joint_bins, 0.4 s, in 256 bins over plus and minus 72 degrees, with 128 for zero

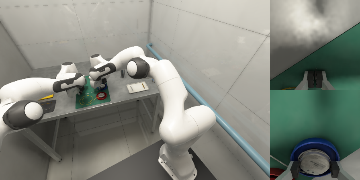R joints -1 57 26 72 -26 57 -185, 780 -147 27, 0 0 -100, 55 -84 0, 50. L joints 13 67 21 53 -22 63 -105, 780 45 12, 0 0 -100, 69 -72 0, 4. Camera -90 -38 719, 66 -33 -67, -45 -89 0

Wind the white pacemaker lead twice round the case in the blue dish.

128 128 128 127 128 129 126 129 128 128 128 129 128 128 128 0
